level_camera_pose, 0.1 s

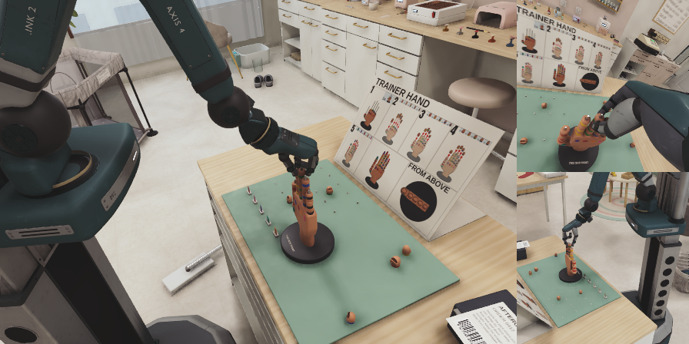R 40 455 619, 5 96 27, 98 0 -18, 3, tips 15 35 124, 15 62 125, 7 45 63. Base. Camera 685, -7 58 81, 99 12 0
R510614405505596527598500482003t500500500i500500500m500500500 B500500500

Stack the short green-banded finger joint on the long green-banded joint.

R510614405505596527598500482000t501502500i501497500
